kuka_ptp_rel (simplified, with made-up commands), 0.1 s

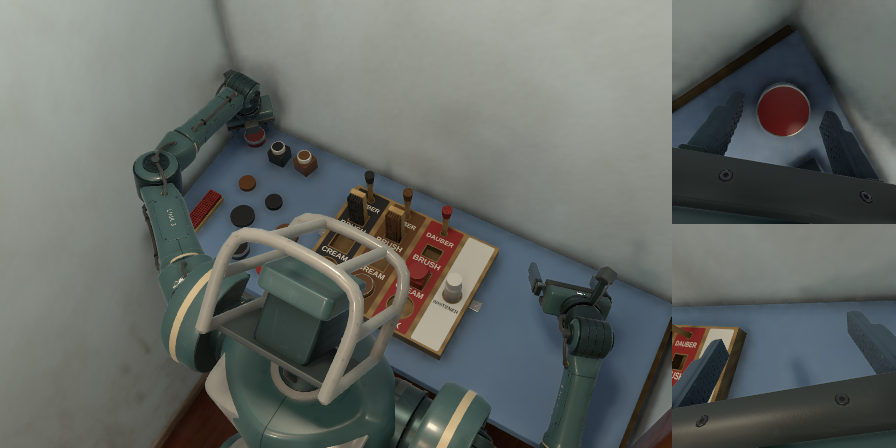R joints 11 28 6 124 -131 77 3, 502 -249 127, 74 40 -55, 35 -92 -19, 110. L joints 85 57 -97 56 82 -68 -132, 568 544 38, 19 19 -96, 71 -70 0, 71. Torso joints 335. Base. Camera -233 -288 1369, 42 33 -84, 52 -85 -7

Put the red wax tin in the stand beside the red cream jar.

L: PTP_REL {A1 -0.40, A2 -0.19, A3 0.04, A4 -0.34, A5 0.04, A6 0.36, A7 -0.08}
